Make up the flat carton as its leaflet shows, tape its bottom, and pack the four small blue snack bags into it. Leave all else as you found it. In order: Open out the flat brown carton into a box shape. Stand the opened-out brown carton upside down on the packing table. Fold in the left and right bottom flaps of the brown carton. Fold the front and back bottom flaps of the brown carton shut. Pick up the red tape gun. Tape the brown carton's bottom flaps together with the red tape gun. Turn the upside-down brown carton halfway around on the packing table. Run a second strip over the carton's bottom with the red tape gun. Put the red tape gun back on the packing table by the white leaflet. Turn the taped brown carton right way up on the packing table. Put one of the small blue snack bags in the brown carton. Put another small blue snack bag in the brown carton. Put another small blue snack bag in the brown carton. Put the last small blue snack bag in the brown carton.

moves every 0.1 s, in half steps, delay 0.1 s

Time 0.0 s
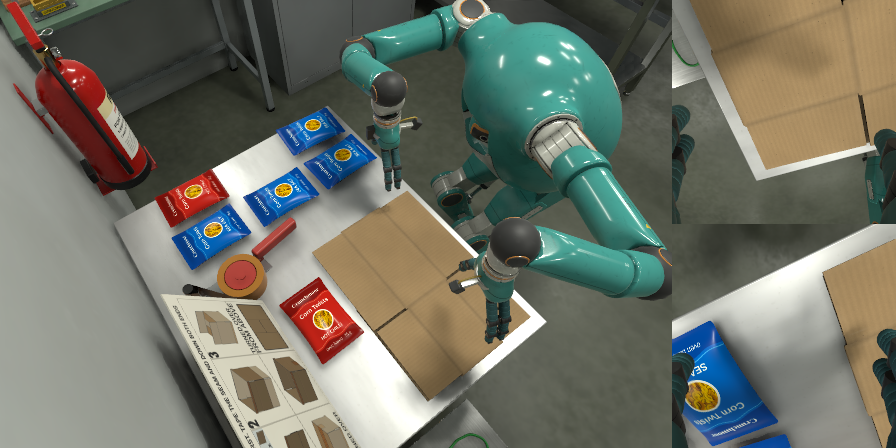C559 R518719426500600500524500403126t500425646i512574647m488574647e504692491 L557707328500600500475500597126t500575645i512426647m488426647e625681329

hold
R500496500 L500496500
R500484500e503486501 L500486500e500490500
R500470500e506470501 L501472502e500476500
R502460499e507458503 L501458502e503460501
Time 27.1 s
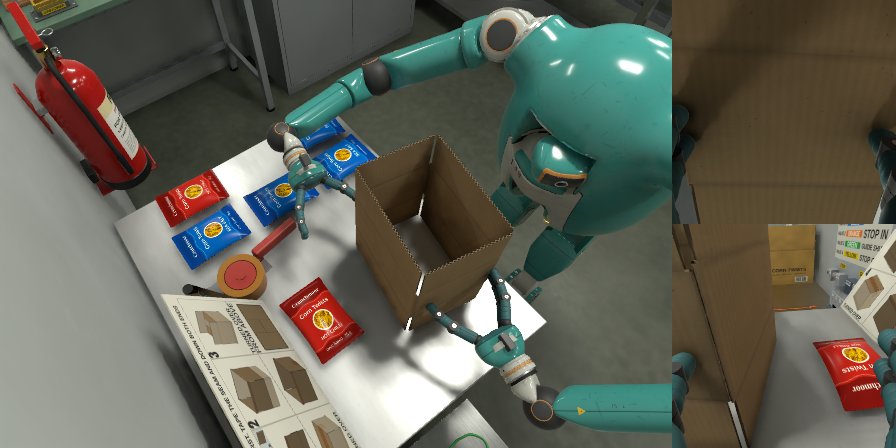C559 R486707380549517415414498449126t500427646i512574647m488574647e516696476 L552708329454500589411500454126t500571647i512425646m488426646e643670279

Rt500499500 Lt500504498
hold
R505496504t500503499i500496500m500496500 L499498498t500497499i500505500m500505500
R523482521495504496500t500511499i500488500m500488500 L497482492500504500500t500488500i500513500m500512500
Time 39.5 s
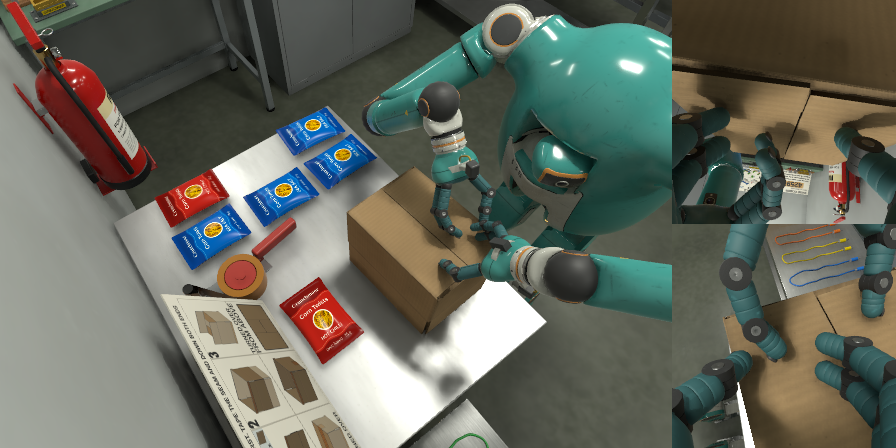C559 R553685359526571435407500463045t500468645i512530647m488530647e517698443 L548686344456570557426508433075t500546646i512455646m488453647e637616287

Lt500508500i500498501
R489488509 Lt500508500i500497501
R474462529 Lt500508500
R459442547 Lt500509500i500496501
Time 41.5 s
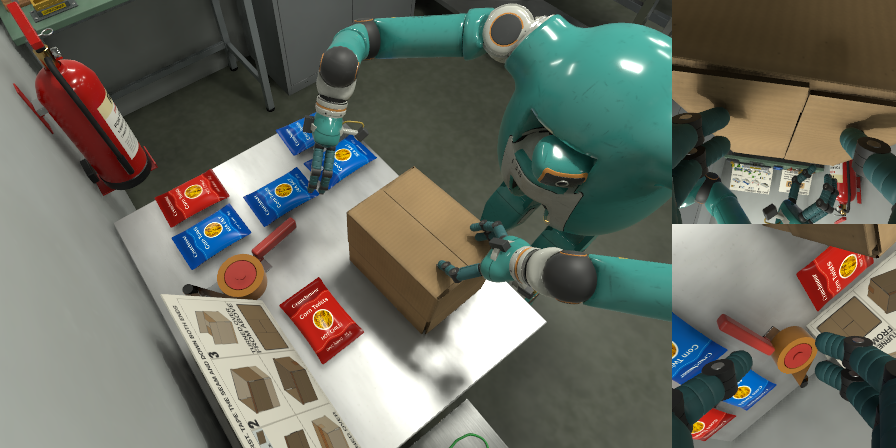C559 R473690389471585456521461411045t500468645i512530647m488530647e508673480 L548686344457570557426508434079t500549645i512454647m488453647e637616287

R411564475508464548500 Lt500507500i500489500
R426572472508464548500 Li500488500
R438582469508464548500 Lt500507500
R445586467506464549500
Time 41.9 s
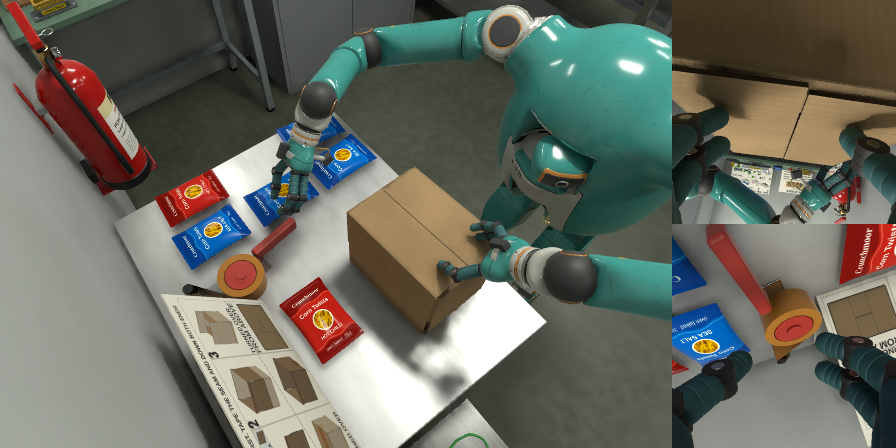C559 R455705384456575451556480419045t500468645i512530647m488530647e510680479 L548686344457570557426508434080t500549645i512452647m488453647e637616287

R447588468506464549500
R458572473505472537500 Lt500504500i500493500
R479538483503486519500 Lt500496500i500502500m500504500
Lt500490500i500507500m500508500
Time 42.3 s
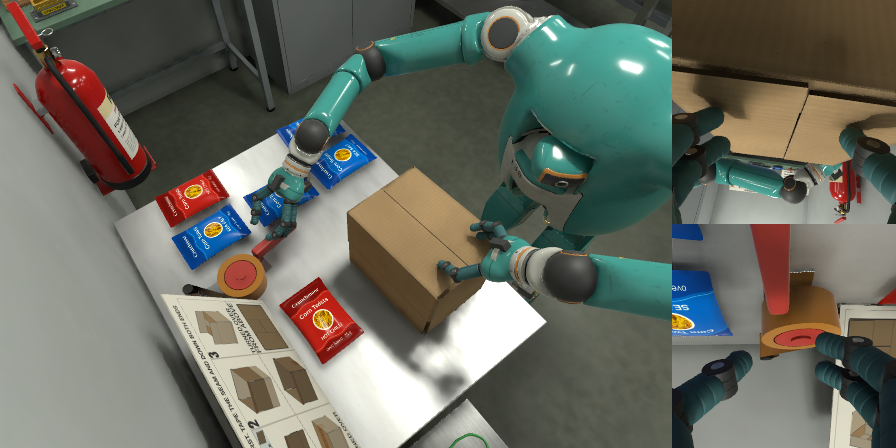C559 R447719379448565444573500432045t500468645i512530647m488530647e512687477 L548686344456570557426507434080t500548645i512449647m488453647e637616287

Lt500487500i500511500m500510500
Lt500489500m500506500
Lt500493500i500511500m500499500
R499504498 Lt500497500i500509500m500496500
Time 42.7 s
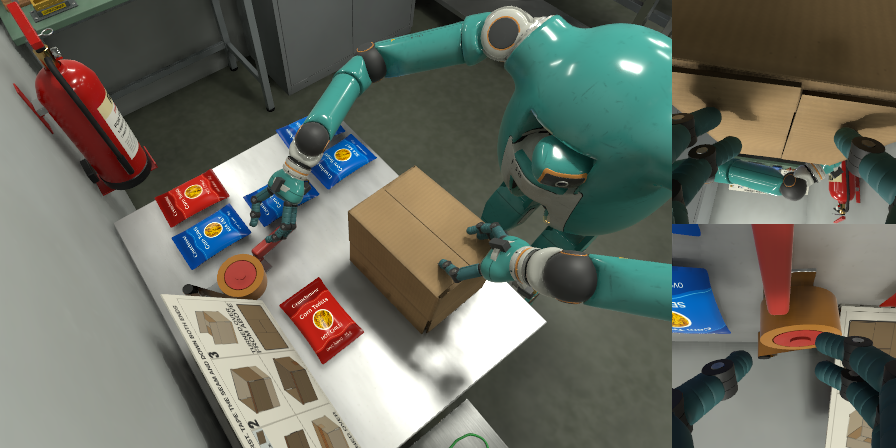C559 R447719379448564444573500432045t500468645i512530647m488530647e512687477 L548686344456570556426507433073t500545645i512448646m488461647e637616287

R499506498 Lt500499500i500508500m500495500
Lt500500501i500507501m500496500
Li500506501m500497500
Lt500500501m500497500
Li500505501
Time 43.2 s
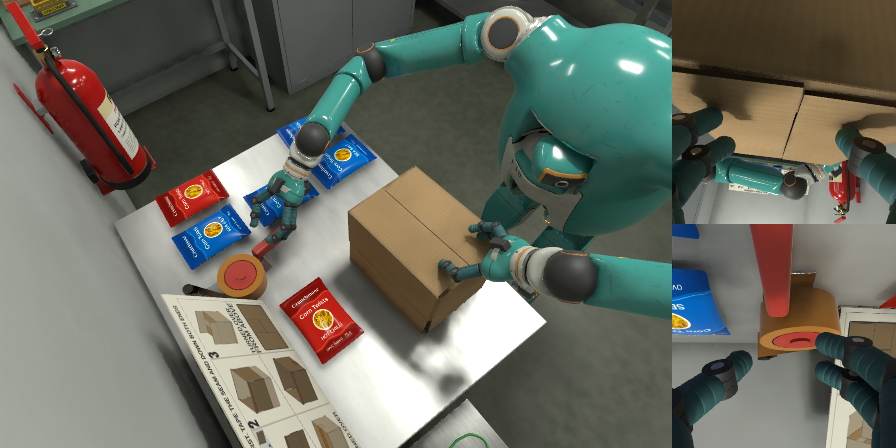C559 R447719379448564444573500432045t500468645i512530647m488530647e512687477 L548686344456570556426507433077t500546645i512449646m488455647e637615287

R499506498 Lt500501500i500504501m500498500
R499526503499502498500
R500550507499504498500
R501562509500504500500
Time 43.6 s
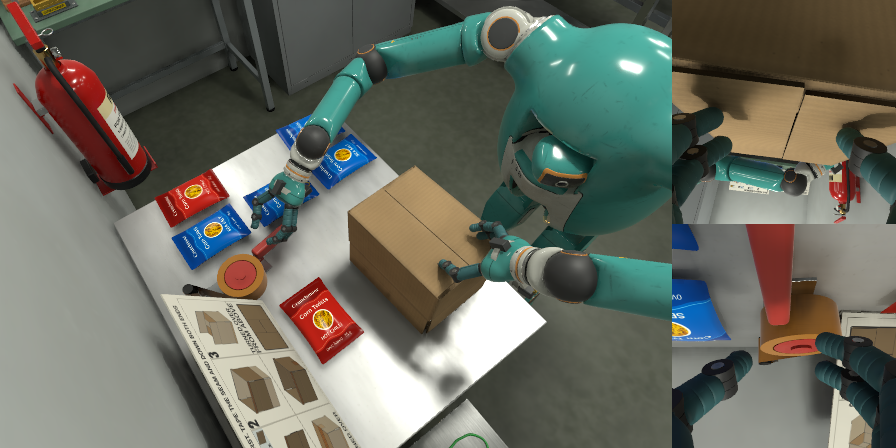C559 R447725380447565445572499431045t500468645i512530647m488530647e513690478 L548686344456570557426507434078t500547645i512450646m488454647e637616287

R501560509500504500500
R499552506
R498544501 Lm500499500
R499526498
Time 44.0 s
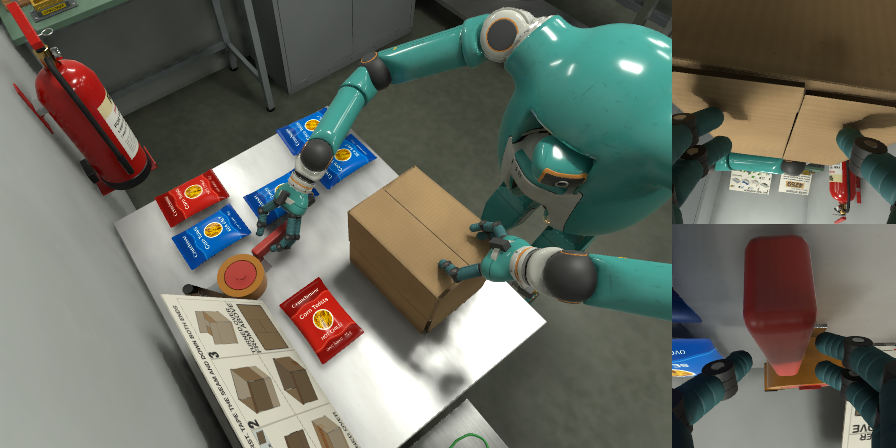C559 R447736381446564445571499430045t500468645i512530647m488530647e516695477 L548686344456570557426507434078t500547645i512450646m488454647e637616287

hold
R499502498
hold
Rt500503500i500496500m500496500
Rt500505500i500495500m500494500
Ri500495500
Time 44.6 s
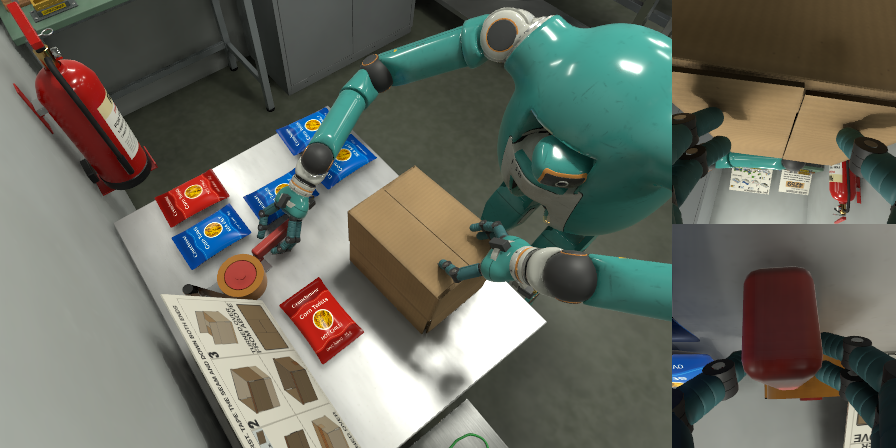C559 R447737381446564445571499430040t500471645i512528647m488527647e516695477 L548686344456570557426507434078t500547645i512450646m488453647e637616287

Rt500505500i500495500m500494500
Rt500505500i500495500m500494500
Ri500495500m500494500
Rt500504500i500495500m500494500
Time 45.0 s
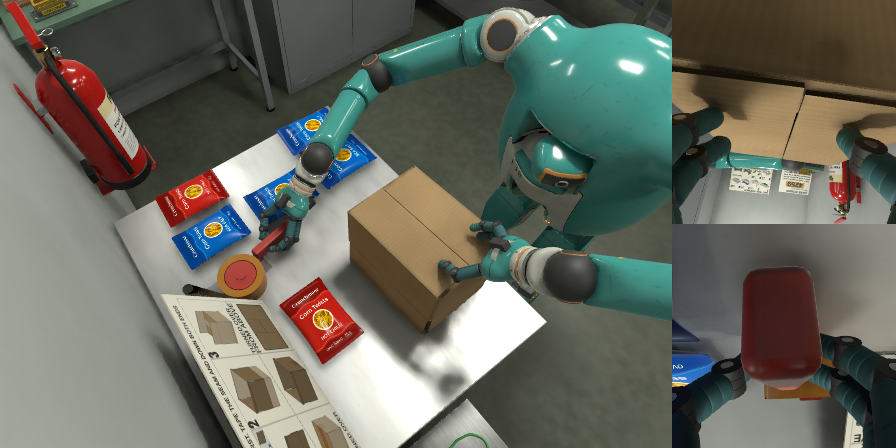C559 R447737381446564445571499430027t500477645i512522647m488521647e516695477 L548686344456570557426507434078t500547645i512450646m488453647e637616287

Rt500504500i500495500m500494500
Rt500504500i500495500m500499500
Rt500504500i500495500
Rt500499500i500495500
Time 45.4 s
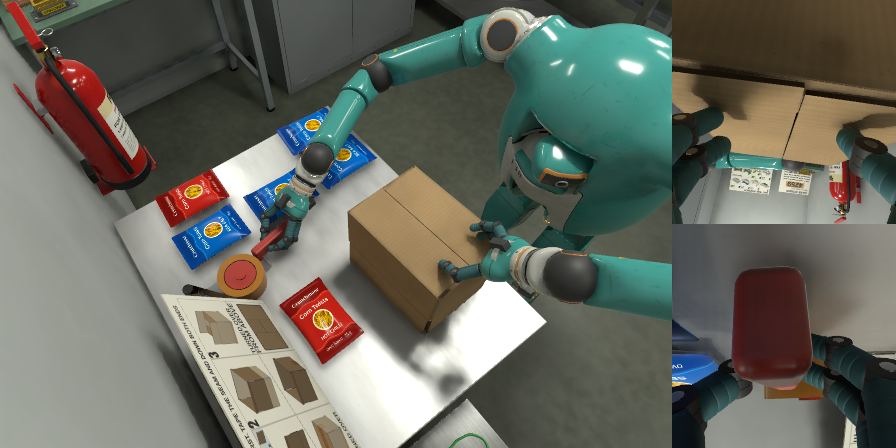C559 R447737381446564445571499430020t500481646i512517647m488518647e516695477 L548686344456570557426507434078t500547645i512450646m488453647e637616287

Rt500509497i500492497m500490497
Rt500521491i500484493m500481493
Rt500531483i500477488m500475488
Rt500530484m500477489
Ri500477489m500476489
hold
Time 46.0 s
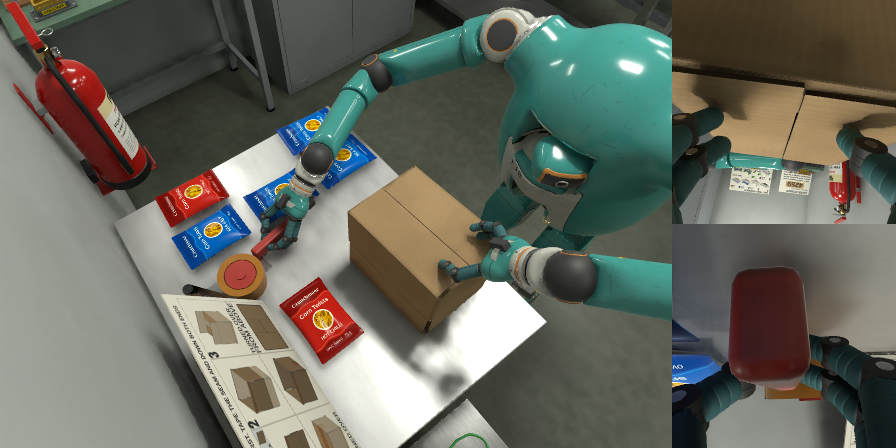C559 R447737381447564445571499430015t500482645i512515646m488515646e516695477 L548686344456570557426507434078t500547645i512450646m488453647e637616287

hold
hold
hold
R498500501
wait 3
R498468497
R495436496 L503520501
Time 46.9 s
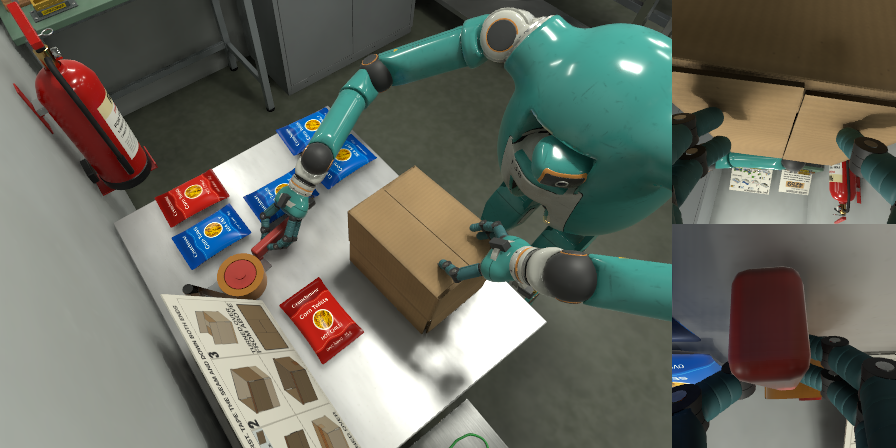C559 R447737382447565445571499430015t500482645i512515646m488515646e515694478 L548686344456570557426507434078t500547645i512450646m488453647e637616287

R492420496
R494418494 L503518501
R493414493502500499500
R493414493502500496500
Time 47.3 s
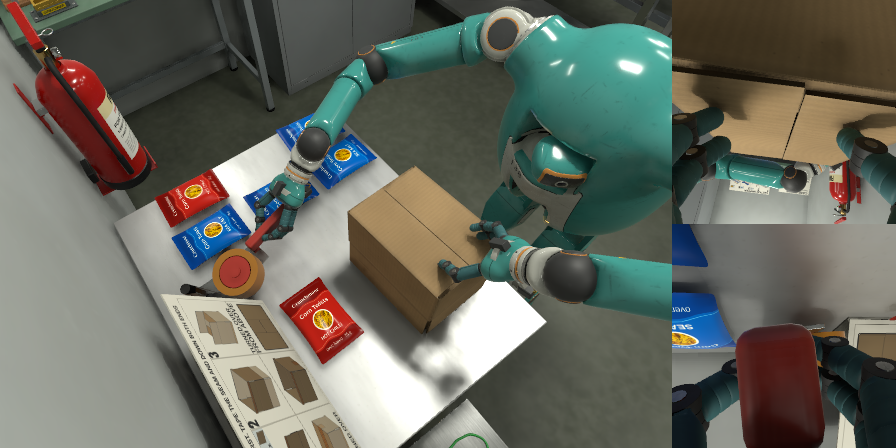C559 R446719381447565446571500430015t500483644i512514646m488516647e511686477 L548686344457570557426507434078t500547645i512450646m488453647e637615287

R494416494506502491500
R499422498514502486500m500474488
R504428502522500478500
R507434507529500471500
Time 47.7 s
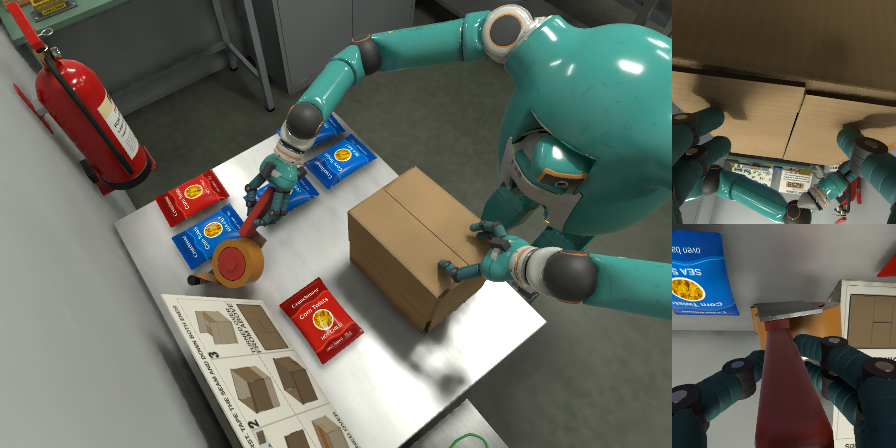C559 R446702380452574452571500429014t500483644i512514645m488516647e506673471 L548686344457570557426507434078t500547645i512450646m488453647e637615287

R514438514534500465500
R523440521538500460500i500479491m500474487
R530438528540500459500
R535434534538502460500
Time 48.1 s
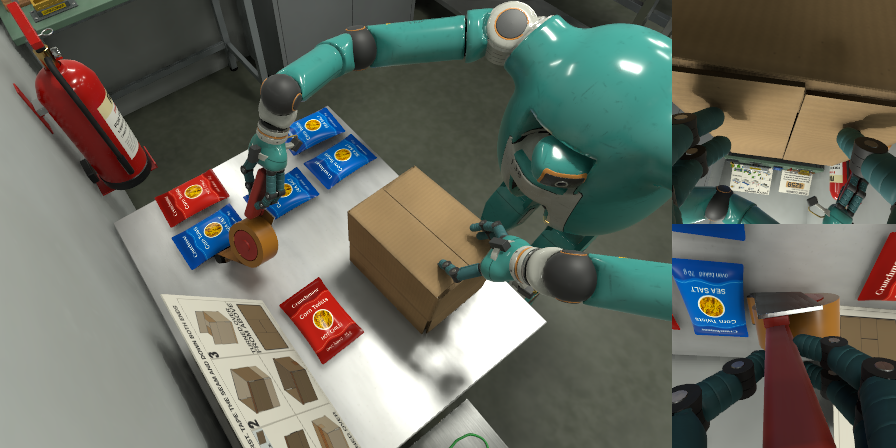C559 R450689385475594475571500429015t500483644i512514646m488516647e502658456 L548686344457570557426507434078t500547645i512450646m488453647e637615287

R538434539531510463500e503424450
R538440539522524468500e506424479
R527456540508552476500e504438517
R518476538496576479500e503464544
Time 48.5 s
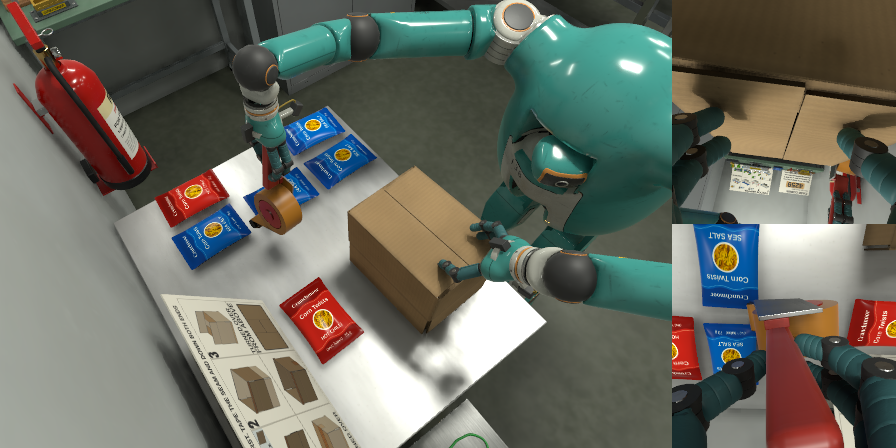C559 R459675394499600495560497420015t500483644i512515646m488516647e503643451 L548686344457570557426507434078t500547645i512450646m488453647e637615287

R514484536491584482500e502486554
R515484533491586482500e503498555
R517486532491586482500e504504557
R517486532491586482500e507504560
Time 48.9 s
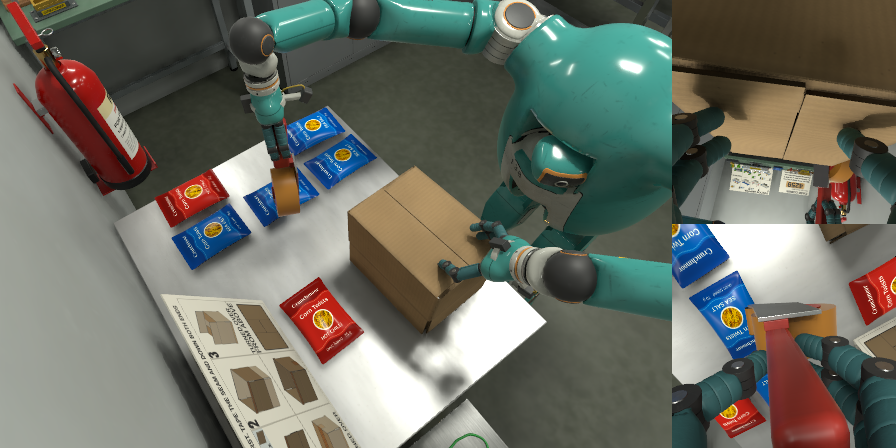C559 R463672401507599487499487401015t500483644i512515647m488516647e504641463 L548686344457570557426508434078t500547645i512450646m488453647e637615287

R517486532494586477500e508502552
R518492531497584471500e508502545
R519492528496582469500e509500547
R519492528499584469500
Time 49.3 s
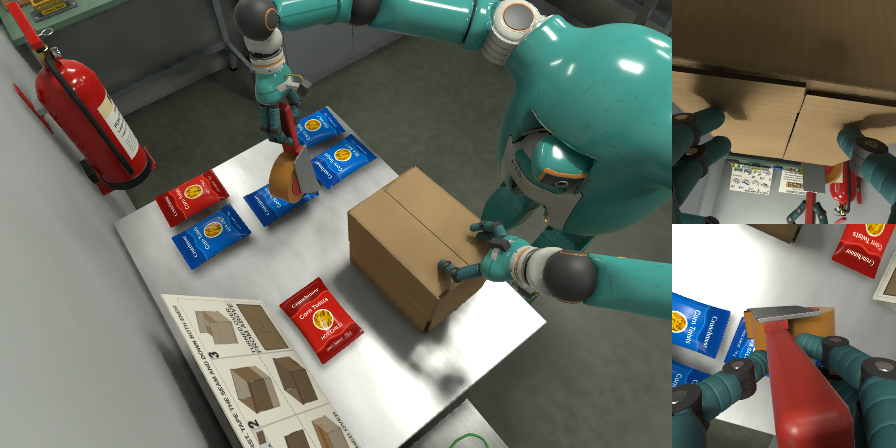C559 R467669408513596477438490422015t500483644i512515647m488516647e505641474 L548686344457570557426508434078t500547645i512450646m488453647e637616287

R520490530499584469500
R520490530498582468500
R519494528500578467500t500527486i500476489m500473486
R518496527503574465500
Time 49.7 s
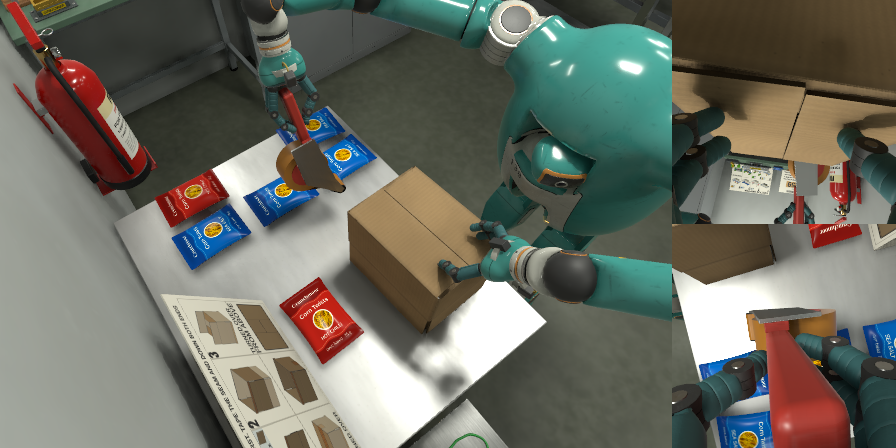C559 R472668415517593467404508473015t500483644i512515647m488516647e509641486 L548686344457570557426508434078t500547645i512450646m488453647e637616287

R518496524505572461500
R518496524505570461500e520488537
R519498526505568461500e526484543
R518498527504568459500e526490543
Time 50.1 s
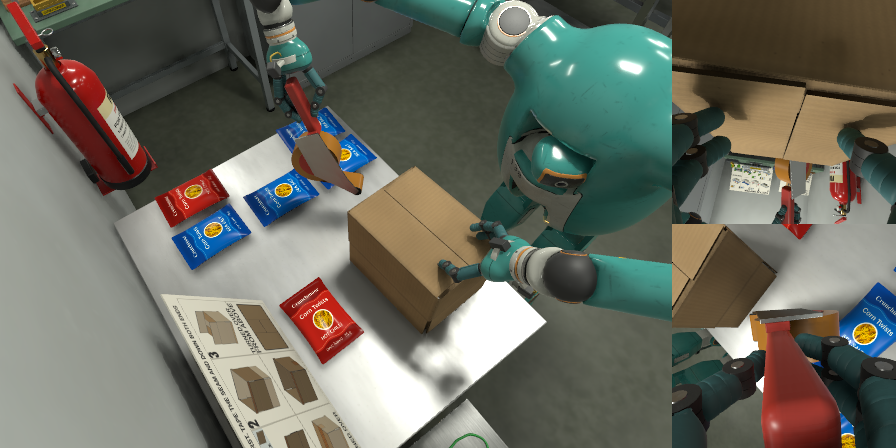C559 R476667420523588459410535526015t500483644i512515647m488516647e514639494 L548686344457570557426508434078t500547645i512450646m488453647e637615287

R518498527504568459500e525496541
R517498522506564462500e529492541
R512496514503540476500
hold
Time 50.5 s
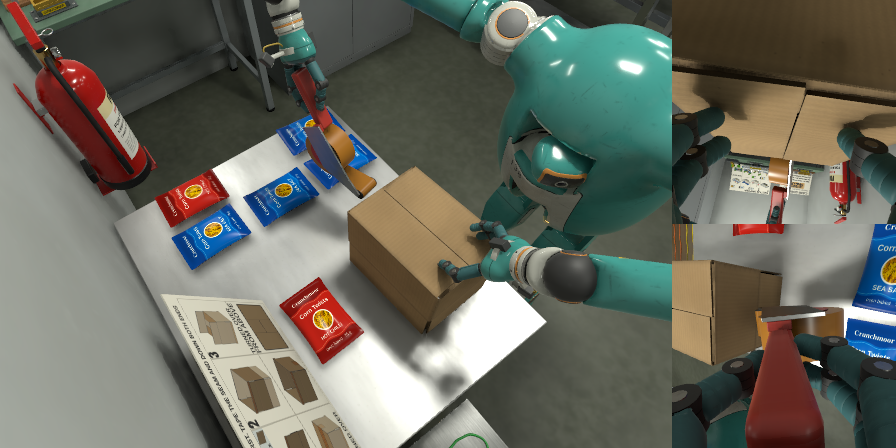C559 R480666425525583451445554564015t500482645i512514646m488515647e519637502 L548686344457570557425507434079t500548645i512451646m488453647e637615287

R499502498
hold
hold
R499498498499500498500
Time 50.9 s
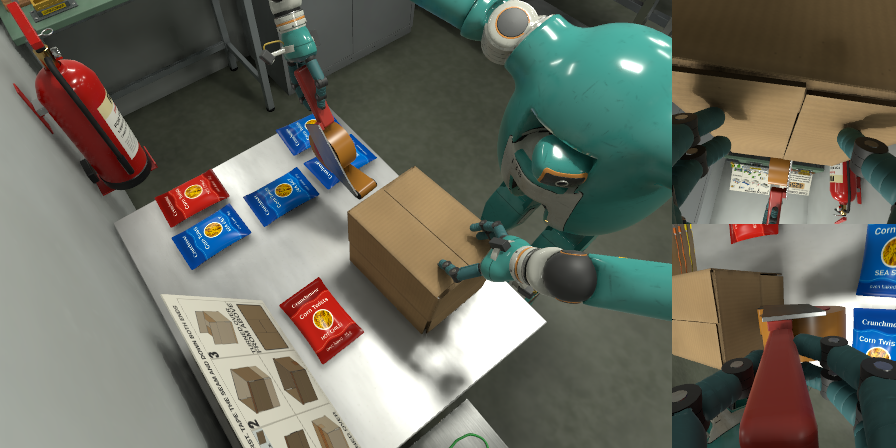C559 R480667425525583450447555565015t500482645i512514646m488515646e519637502 L548686344457570557426508434078t500548645i512450646m488453647e637615287

R506498494497502499500
R518498483496502501500
R526498478496502501500
R525498476492502498500
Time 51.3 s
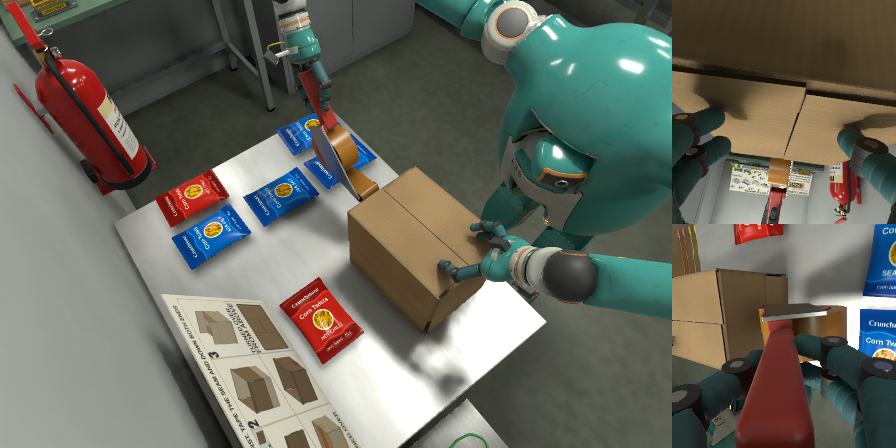C559 R484666422524582448448556564015t500482645i512514646m488515646e520637504 L548686344457570557426508434078t500548645i512450646m488453647e637615287

R518498483487502492500
R508498490480500484500t500529484i500479490
R502500496476500482500
R502500496475500481500t500530484m500476488
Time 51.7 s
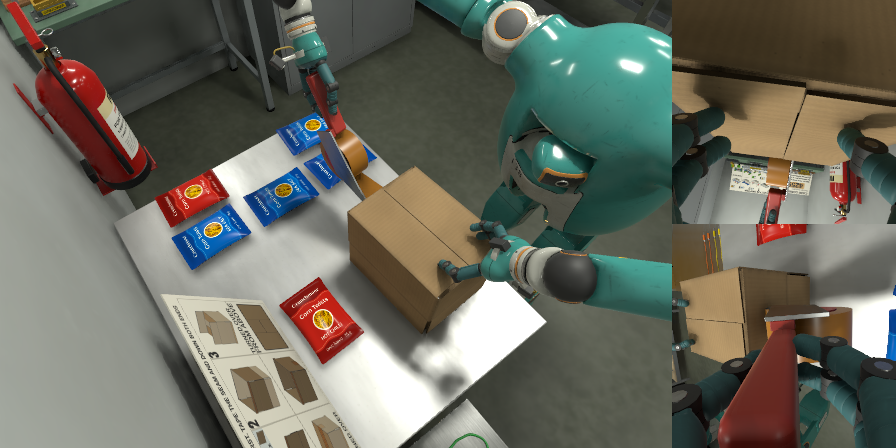C559 R487666420530573438454568557015t500481646i512513645m488514645e522637506 L548686344457570557426508434078t500547645i512450646m488453647e637615287

R502500496480500484500i500481492m500477489
R501498494489500491500
L503518501501500497500
R504496492494498494500
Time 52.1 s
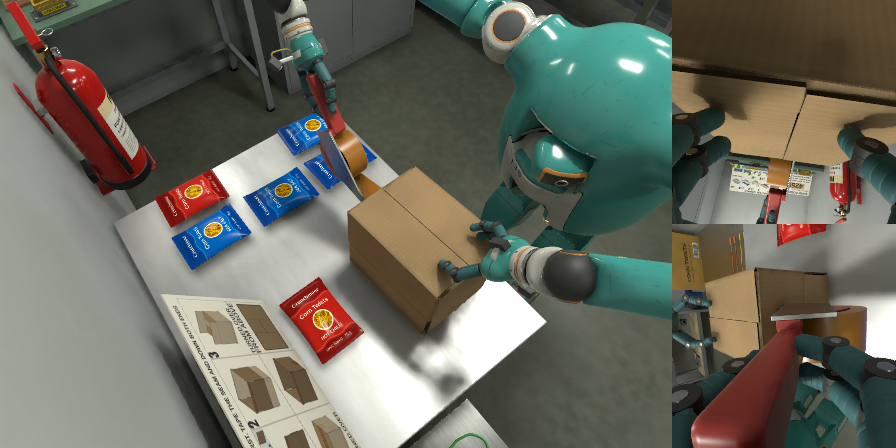C559 R486666420534567434458573553016t500482645i512515645m488516645e522638507 L548686344457570557426507434079t500548645i512450646m488453647e637615287

R504498492
hold
R504492492
R504482492
R506470491495498496500
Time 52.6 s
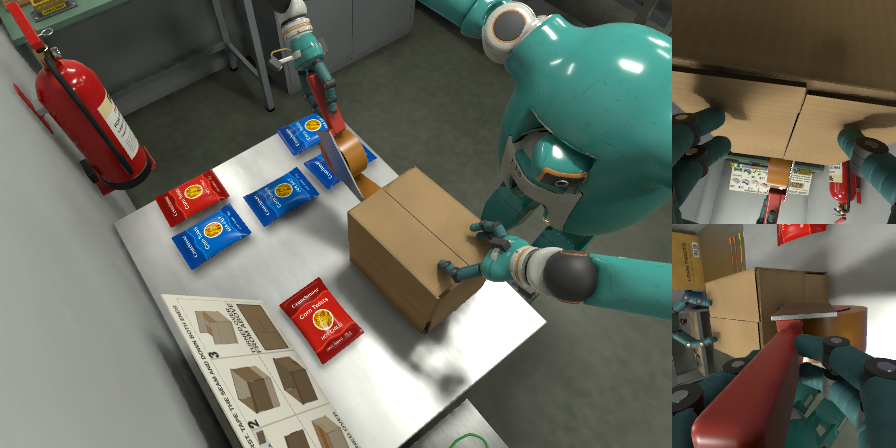C559 R487665420534567434458574553016t500482645i512515645m488516645e522638507 L548686344457570557426507434079t500548645i512451646m488453647e637615287

R505462489
R505456489495498496500
R505454489496500498500
R508454487497500499500
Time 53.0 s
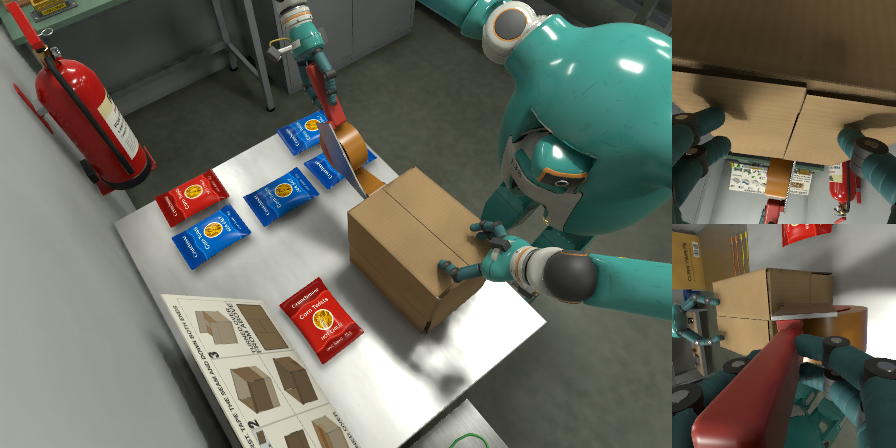C559 R487658419533568435457572554016t500482645i512515645m488516645e521636505 L548686344457570557426507434079t500548645i512451646m488453647e637615287

R511454483500498500500
R518454473509498506500
R530452458519498514500
R539452450526498521500
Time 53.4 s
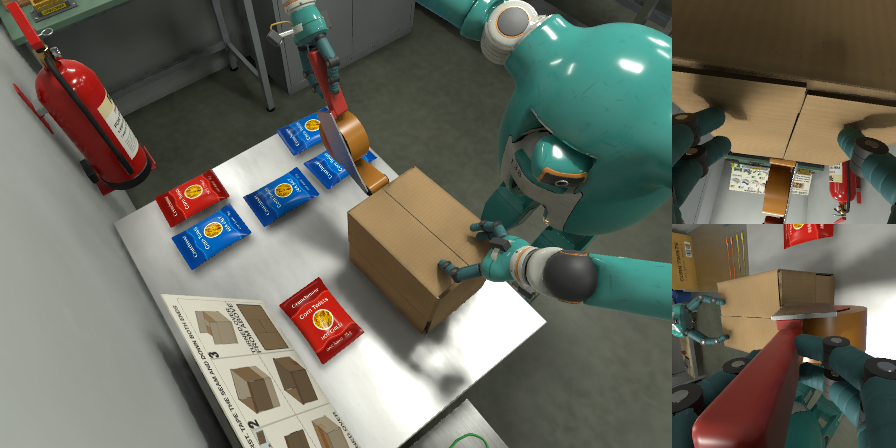C559 R490648416528575441452565560016t500482645i512515645m488516645e518634499 L548686344457570557426507434079t500548645i512451646m488453647e637615287

R541454446529498526500
R543462442531500525500
R547468437531500525500
R550474434532500527500t500530483e484450410
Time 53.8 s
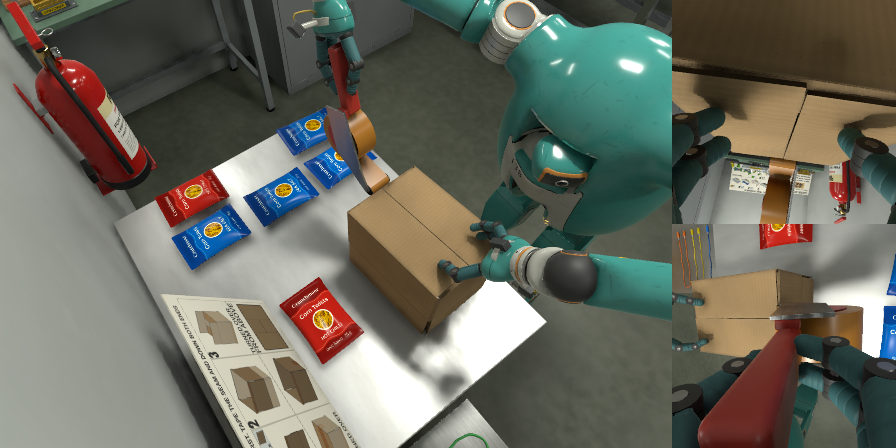C559 R499640405513591461442538572016t500482645i512515645m488516645e511628482 L548686344456570557426507434079t500548645i512451646m488453647e637615287

R551476432532500529500e497434408
R554480433532500529500e507426406
R557486431533500528500e520424400
R556496429533500528500e532426397 Le490500499
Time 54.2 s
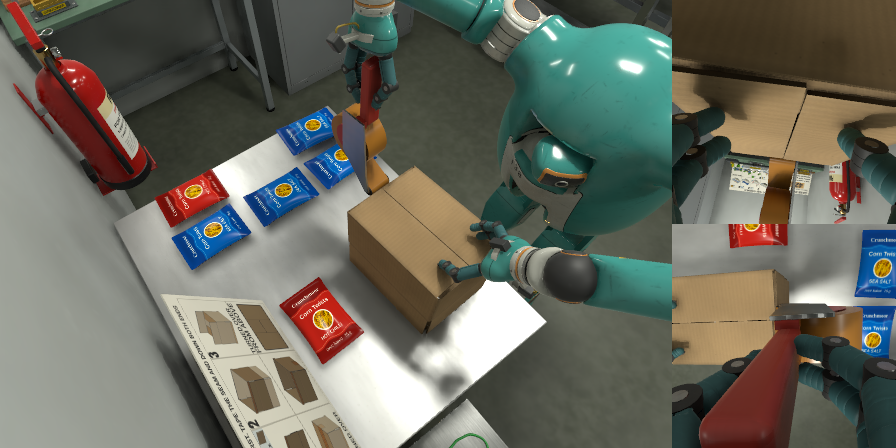C559 R509636392492599486437506577016t500482645i512515645m488516645e513613461 L548686344456570557426507434079t500548645i512450646m488453647e637615287

R555502427532500527500e545428394
R547506437527502523500e547442404
R537498454518500517500e544454432
R529494464509500511500e541460453
